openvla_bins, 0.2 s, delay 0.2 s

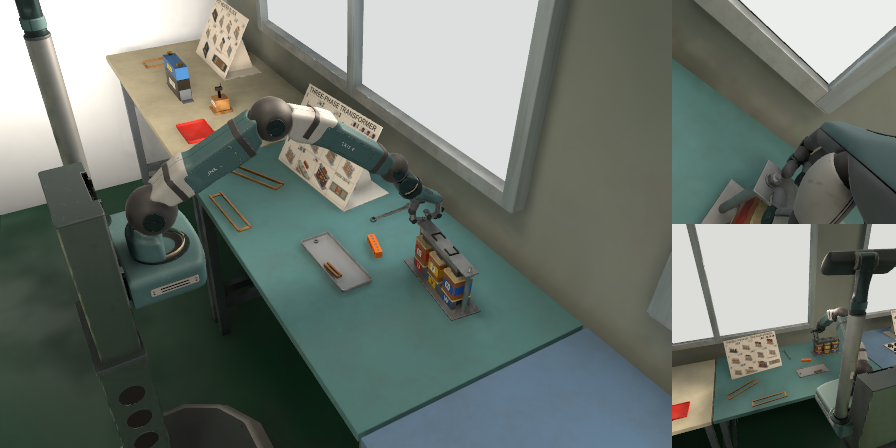R 249 -4 1702, 1 81 59, 95 -19 26, 6, tips 18 31 107, 18 61 107, 7 43 74. Base. Camera 1994, -1 -81 -59

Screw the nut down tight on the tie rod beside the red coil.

127 125 132 119 116 122 24 128 128 128 128 129 128 128 128 128 128 128 128
